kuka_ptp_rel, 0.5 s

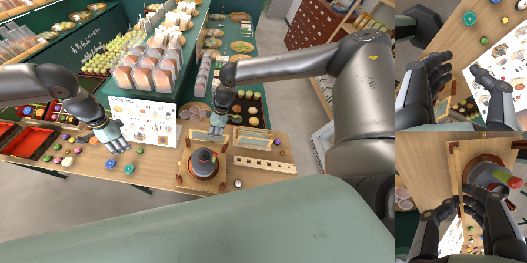R joints 101 38 -115 110 -67 7 0, 469 -170 241, -8 8 -99, -94 33 10, 0, tips 0 -9 145, 23 8 147, 0 8 146, -23 8 146. L joints 116 49 -122 122 -72 9 0, 447 251 307, -1 -1 -100, 94 34 -1, 31, tips 0 25 145, 23 -24 146, 0 -24 146, -23 -23 146. Torso joints 931. Base. Camera 125 -13 805, 54 -11 -83, -19 -98 0

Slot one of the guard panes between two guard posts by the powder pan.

R: PTP_REL {A1 -1.16, A2 -2.89, A3 -0.22, A4 -2.66, A5 -0.84, A6 -0.30, A7 2.31}
L: PTP_REL {A1 0.01, A2 -0.04, A3 0.03, A4 0.07, A5 -0.02, A6 0.00, A7 0.10}
L: GRIP(31.5)
